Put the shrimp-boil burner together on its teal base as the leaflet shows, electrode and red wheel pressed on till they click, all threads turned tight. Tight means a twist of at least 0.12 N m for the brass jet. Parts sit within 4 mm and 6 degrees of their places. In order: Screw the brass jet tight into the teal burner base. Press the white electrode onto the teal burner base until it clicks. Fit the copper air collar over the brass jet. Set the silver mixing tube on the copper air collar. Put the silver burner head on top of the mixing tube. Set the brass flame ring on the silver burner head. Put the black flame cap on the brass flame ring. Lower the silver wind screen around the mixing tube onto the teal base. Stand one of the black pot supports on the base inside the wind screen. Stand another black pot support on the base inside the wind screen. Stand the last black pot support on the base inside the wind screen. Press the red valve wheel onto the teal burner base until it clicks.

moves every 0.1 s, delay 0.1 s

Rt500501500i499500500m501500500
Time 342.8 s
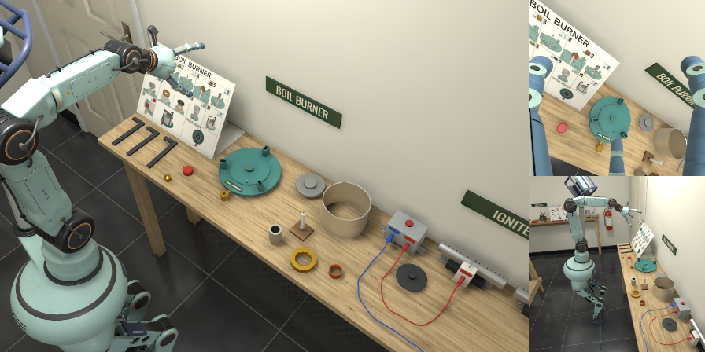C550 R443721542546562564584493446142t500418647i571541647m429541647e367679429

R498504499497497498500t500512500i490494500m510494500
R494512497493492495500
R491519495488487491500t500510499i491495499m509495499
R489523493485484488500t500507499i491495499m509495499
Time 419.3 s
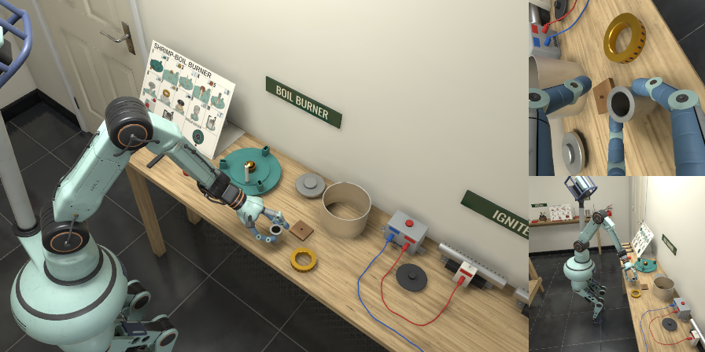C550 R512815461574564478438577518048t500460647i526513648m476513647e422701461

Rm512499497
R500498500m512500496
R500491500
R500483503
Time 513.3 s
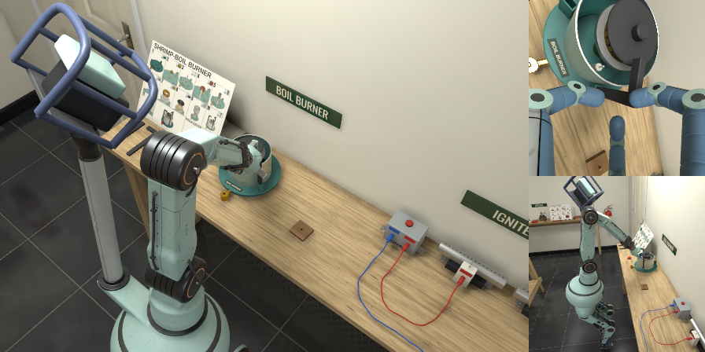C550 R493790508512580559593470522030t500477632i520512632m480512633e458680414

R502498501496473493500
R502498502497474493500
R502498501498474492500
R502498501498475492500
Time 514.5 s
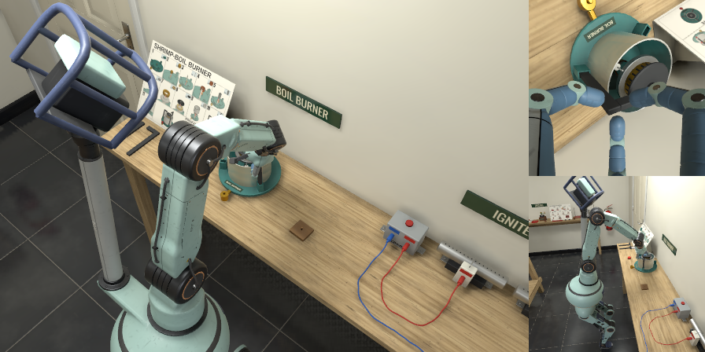C550 R495787509479588543500456590030t500477632i520512632m480512633e465684423

R502498502500474491500
R501498502500474491500
R501498502499474491500
R500498502499474491500
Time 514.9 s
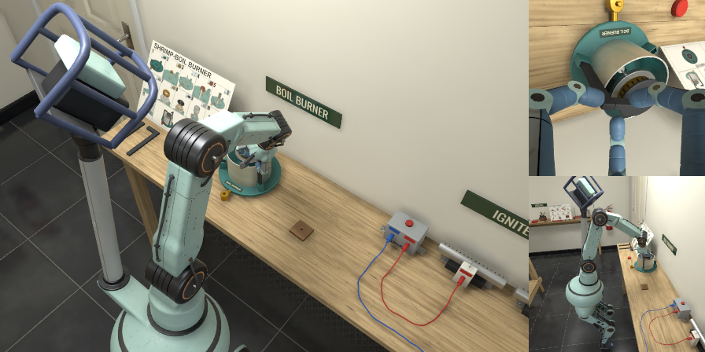C550 R495786509476591534459459582030t500477632i520512632m480512633e467685427

R501498501499475491500
R501497501499475491500
R500497502499474491500
R500498502499474491500
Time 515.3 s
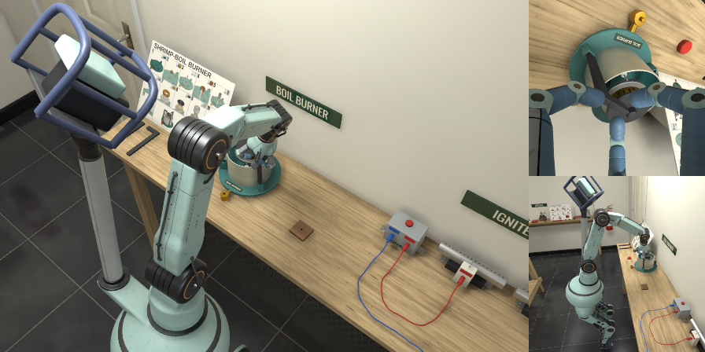C550 R496785510477595523426468559030t500477632i520512632m480512633e468686430

R501498502499475491500
R501498502499475491500
R500498502499475491500
R500497501498474491500
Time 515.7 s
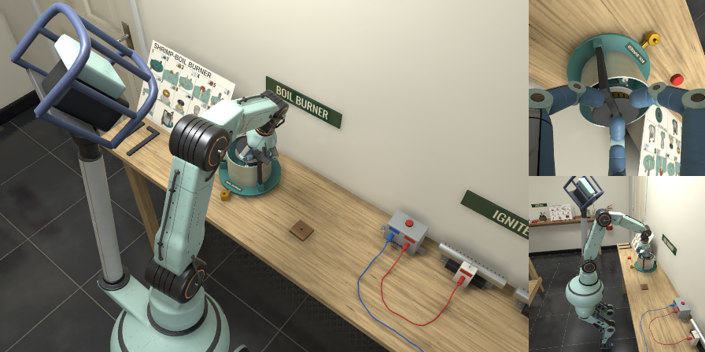C550 R496784510483598514406480526030t500477632i520512632m480512633e468687432

R500497501498475491500
R500498502498474491500
R501498502497475491500
R501499502497476491500
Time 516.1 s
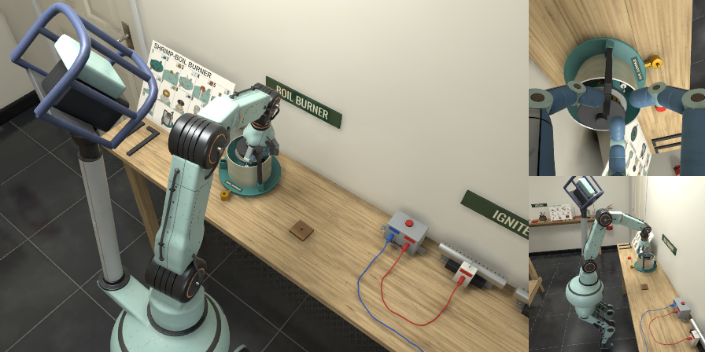C550 R497783511492600506401493488030t500477632i520512632m480512633e467687434

R501502502497480493500
R501504501497485495500
R500503501499492497500
hold
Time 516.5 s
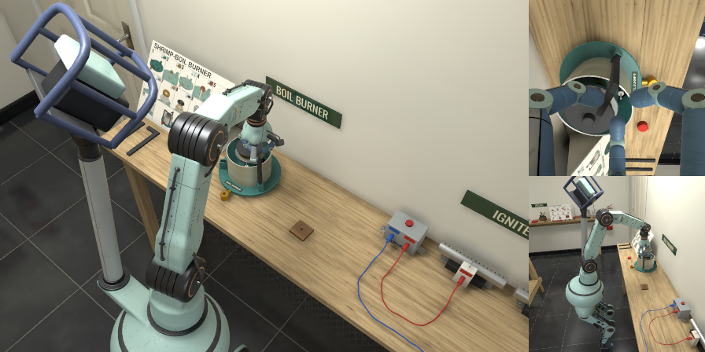C550 R497784511501600501408501462030t500477632i520512632m480512633e466688436

R500500500
R501500500500500500500
hold
R500501500
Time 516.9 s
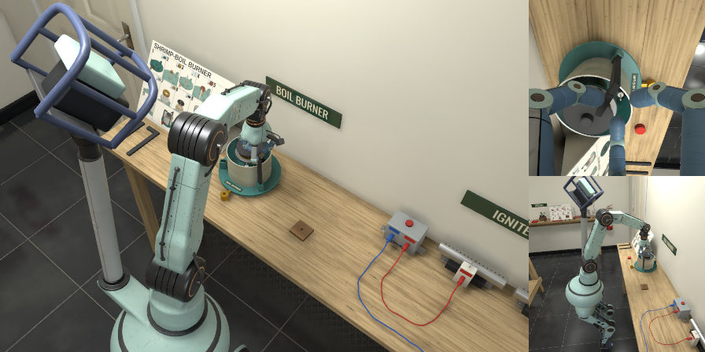C550 R497784511501600501408502461030t500477632i520512632m480512633e466688436

R499505501
R499511503
R500516503499500501500
R501518502
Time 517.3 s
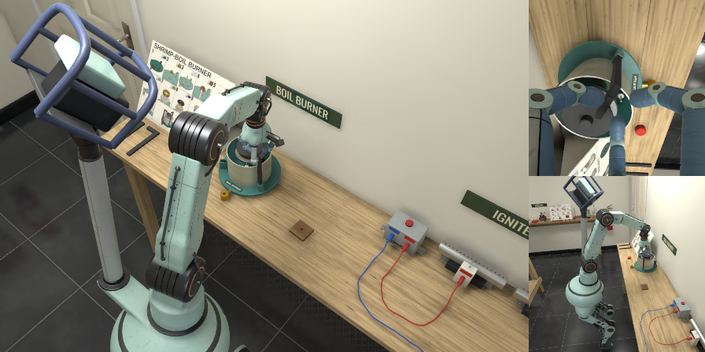C550 R497787512501600501408501461030t500477632i520512632m480512633e467689438

R501514501
R500509500
hold
R500501500
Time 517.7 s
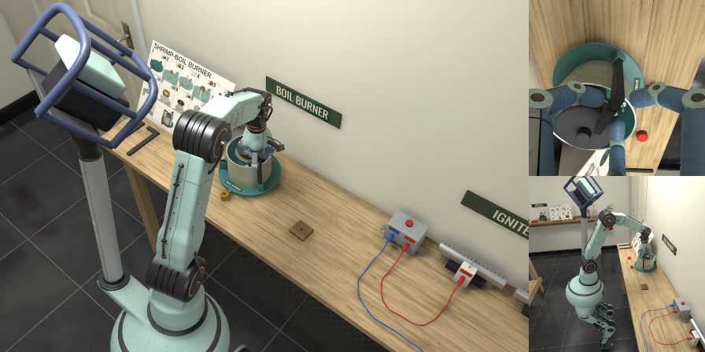C550 R497792512500600500408500461030t500477632i520512632m480512633e468690440

hold
hold
Rt500505500i496497500m504497500
hold
Rt500504500m504497500
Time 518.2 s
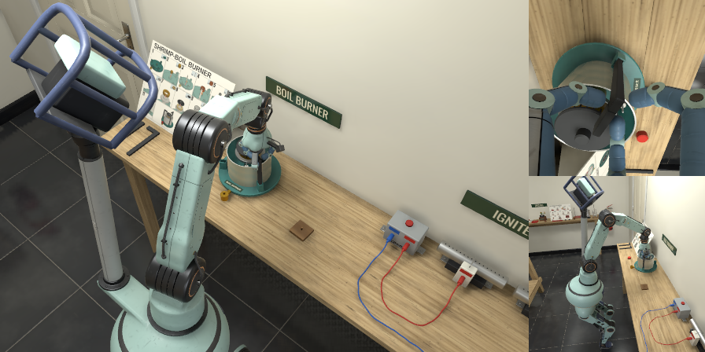C550 R497792512500600500408501461024t500480632i517510632m483510633e468690440

Rt500504500i496498500m504497500
Ri496498500m504497500
Rt500504500i496498500m504498500
Rt500499500i496497500m505498500
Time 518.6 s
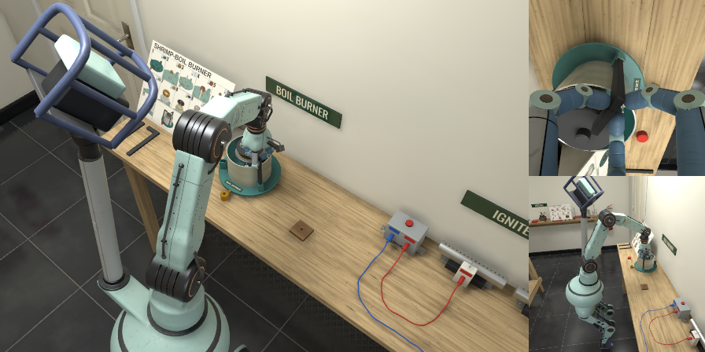C550 R497792512501600500408501461015t500484633i513508633m487507633e468690440

Ri496497500m500500499
Ri496497500
Rt500501499i500500499m501499499
Rt500508496i493496494m509494495
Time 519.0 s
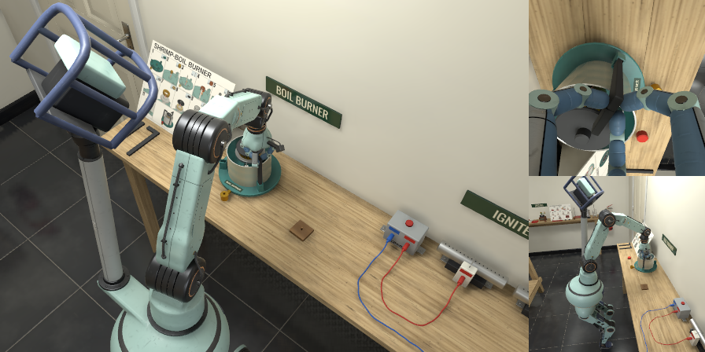C550 R497792512501600500408501461013t500482633i510506633m488507632e468690440

Rt500514491i486491487m517490487
Rt500517489i482488483m519488483
Rt500516489i486488486m515488486
Rt500517489i486488487m515488486
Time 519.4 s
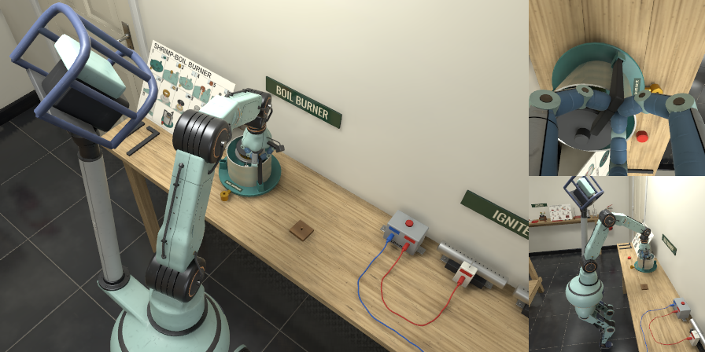C550 R497792512500600500408500461006t500485633i506506630m494506631e468690440

Rt500517488i486487486
Rm515487485
R500499500
R500495500
R500489500
R500477500500500500500t500517487i487486486m514486484
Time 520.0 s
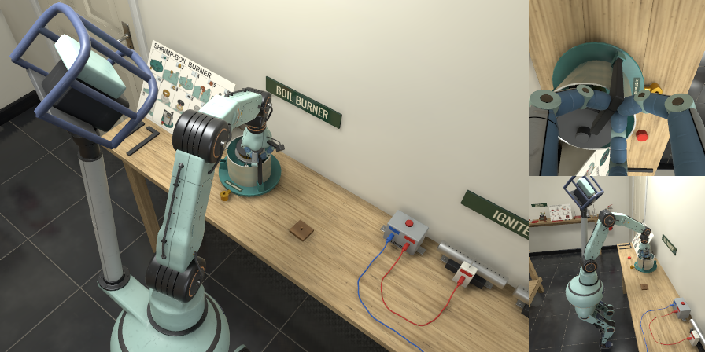C550 R497790512500600500408500461006t500484633i506506631m494506631e468690439

R500465500
R500454500i485488484
R499451500500503500500
R497458501500512501500
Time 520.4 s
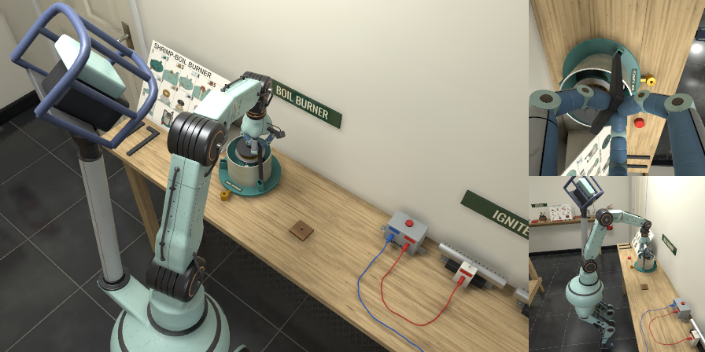C550 R497773512500600500407500462005t500484633i506506631m494506631e465687434

R496469503500522501500
R494477505500526500500
R492480507500527500500m513485484
R489483508500527500500
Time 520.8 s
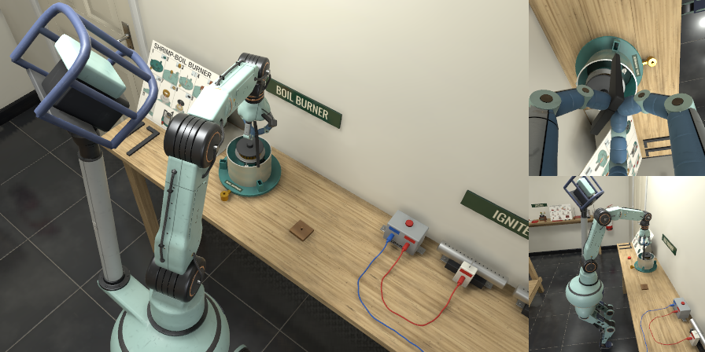C550 R494761515500600501400500498005t500484633i505506631m494506631e464686433

R488487509500526500500
R487489511501527500500
R487491511501528500500
R486493511501527501500
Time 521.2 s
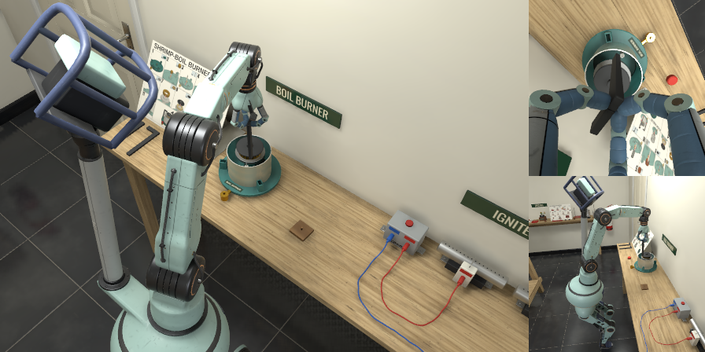C550 R489756519501600501408501538005t500484633i505506631m494506631e463687435

R486495511500527501500i485487483m512484485
R485497511500527500500
R485498512500527500500
R485500512501527500500
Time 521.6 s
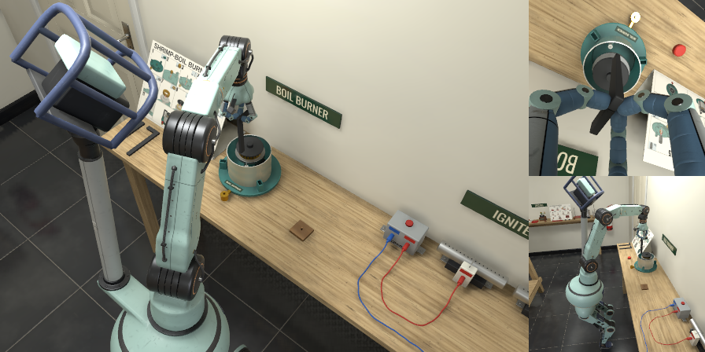C550 R483755524502600501430501572005t500484633i505506631m494506631e462688438

R486502512501527500500
R485504512500527500500
R485505511500527500500
R486508511500527500500i486487483m511484486
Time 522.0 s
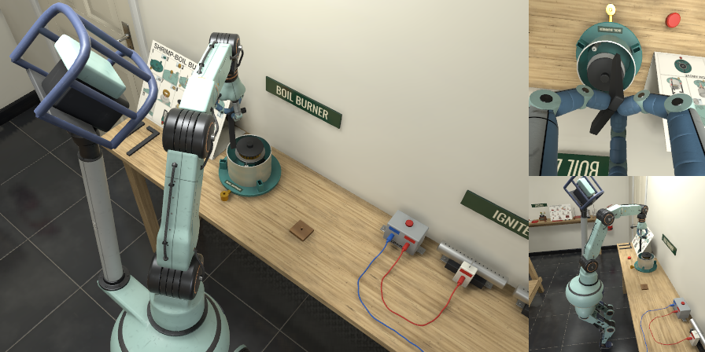C550 R476757529503600500465501594005t500484633i505506631m494506631e461690443

R486510511500527500500
R486512512500527500500
R486513512500525500500
R489511509500519500500
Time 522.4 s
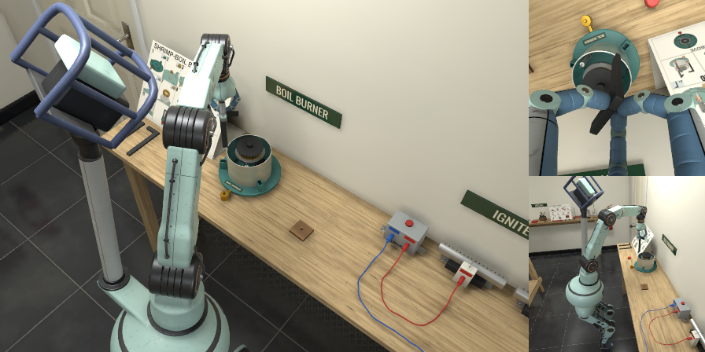C550 R470762534504600499504501600005t500484633i505506631m494506631e459693448

R492507506501513500500
R496503503501507500500m510483487
hold
hold
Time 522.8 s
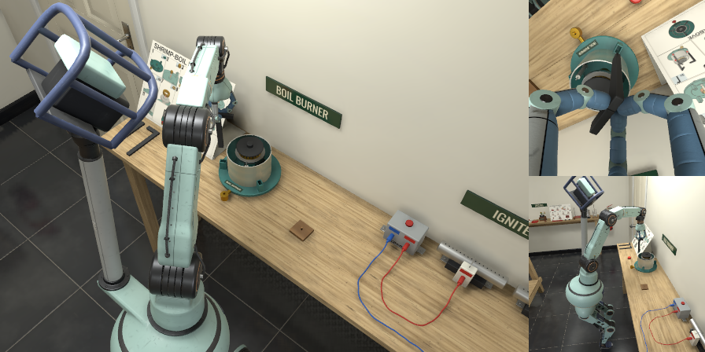C550 R468764536504600499516501599005t500484633i505506631m494506631e459694450

R500505500500498501500
R500513500501497501500
R501522500501497500500
R501526500501497500500m509483487
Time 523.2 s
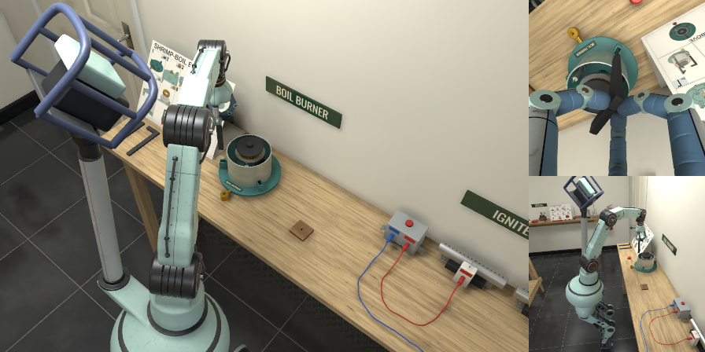C550 R468770536503600500513500599005t500484633i505506631m494506631e459694450

R500527500
R500524500
R500516500m508482488
R500509500
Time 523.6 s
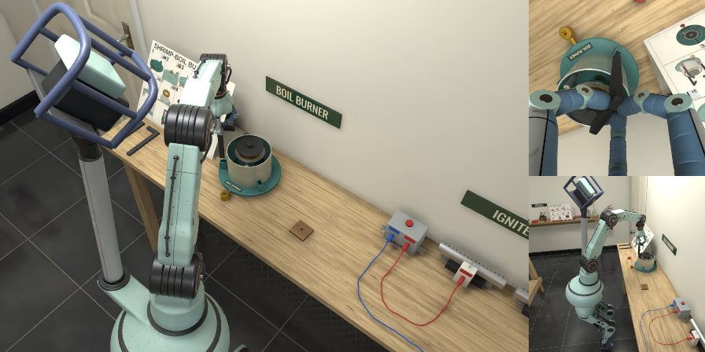C550 R468780536503600500511499599005t500484633i505506631m494505631e459695452

R500503500
hold
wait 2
R501501500
R502502500t501518486i487487484m507482489
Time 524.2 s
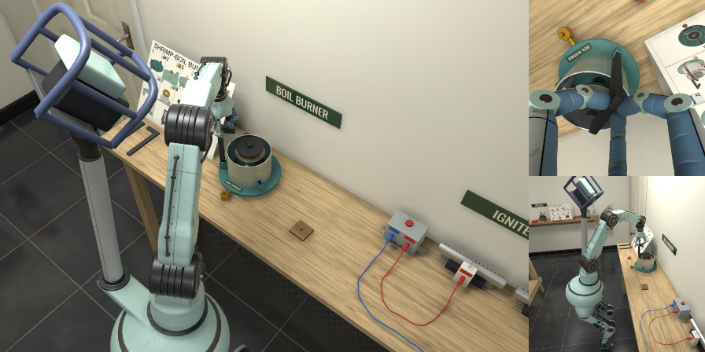C550 R468781536503600500511499599005t500484633i505505631m494505631e459695452

R501504500
R500504500
R500504500
R500504499
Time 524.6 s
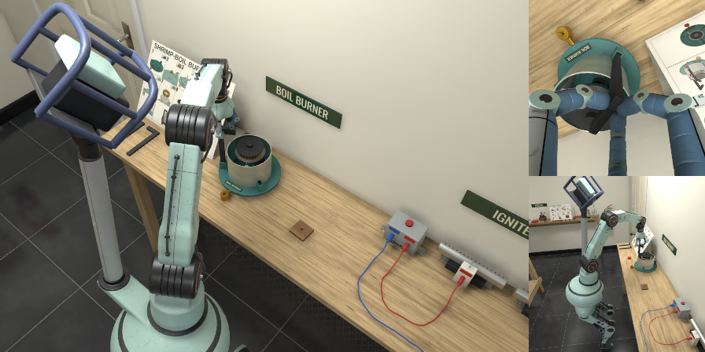C550 R469783536503600500511499599005t500484633i505505631m494505631e460696452

R500504499
R500504500
R500505500500499499500t501518485i485489483m508481487
R499505500t501518486i485491485
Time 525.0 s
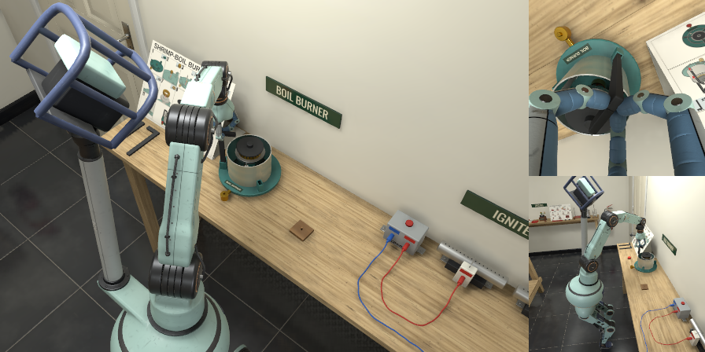C550 R469785536503600500511499599005t500484633i505505631m494505631e460696453

R499504500t501518485i485489483
R499504500
R499505500
R499505500500499499500
